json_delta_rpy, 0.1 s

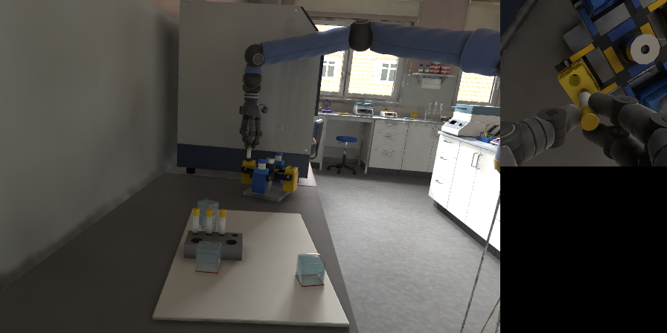R 845 -678 210, -1 4 -100, -45 89 4, 3, tips 0 -14 176, 15 14 178, -15 10 178. Base. Camera 922 786 463, -6 -97 -24, -100 4 7

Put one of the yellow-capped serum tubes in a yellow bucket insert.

{"arm": {"position": {"x": 0.1, "y": 0.1, "z": -15.9}, "grip": 0.00}}
